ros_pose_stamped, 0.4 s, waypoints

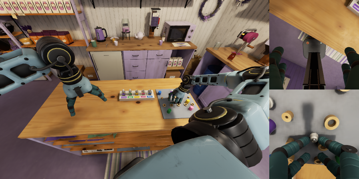R 306 -530 39, 8 23 -97, -93 36 0, 14, tips 19 -15 131, 19 15 131, -19 15 131, -19 -16 131. L 409 8 313, 0 0 -100, 0 -100 0, 112, tips 19 66 131, 19 -66 131, -19 -66 131, -19 66 131. Head -33 47. Camera 112 -38 637, 57 -37 -73, -54 -84 0
right_pose: {position: {x: 0.3063, y: -0.5297, z: 0.0392}, orientation: {x: -0.563, y: 0.817, z: 0.072, w: 0.101}}
right_gripper: {position: 0.0143}
right_thumb: {thumb_x: 0.0186, thumb_y: -0.0155, thumb_z: 0.1309}
right_index: {index_x: 0.0186, index_y: 0.0150, index_z: 0.1308}
right_middle: {middle_x: -0.0186, middle_y: 0.0147, middle_z: 0.1308}
right_ring: {ring_x: -0.0186, ring_y: -0.0158, ring_z: 0.1305}
left_pose: {position: {x: 0.4092, y: 0.0077, z: 0.3128}, orientation: {x: -1.000, y: 0.000, z: -0.001, w: 0.000}}
left_gripper: {position: 0.1117}
left_thumb: {thumb_x: 0.0186, thumb_y: 0.0661, thumb_z: 0.1310}
left_index: {index_x: 0.0186, index_y: -0.0661, index_z: 0.1310}
left_middle: {middle_x: -0.0186, middle_y: -0.0661, middle_z: 0.1310}
left_ring: {ring_x: -0.0186, ring_y: 0.0661, ring_z: 0.1310}
head: {pan: -0.575, tilt: 0.821}

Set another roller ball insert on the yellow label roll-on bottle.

right_pose: {position: {x: 0.3065, y: -0.5291, z: 0.0360}, orientation: {x: -0.567, y: 0.814, z: 0.068, w: 0.100}}
right_gripper: {position: 0.0125}
right_thumb: {thumb_x: 0.0186, thumb_y: -0.0144, thumb_z: 0.1314}
right_index: {index_x: 0.0186, index_y: 0.0144, index_z: 0.1303}
right_middle: {middle_x: -0.0186, middle_y: 0.0062, middle_z: 0.1313}
right_ring: {ring_x: -0.0186, ring_y: -0.0088, ring_z: 0.1310}
left_pose: {position: {x: 0.4088, y: 0.0076, z: 0.3129}, orientation: {x: -1.000, y: 0.000, z: -0.001, w: 0.001}}
head: {pan: -0.562, tilt: 0.823}
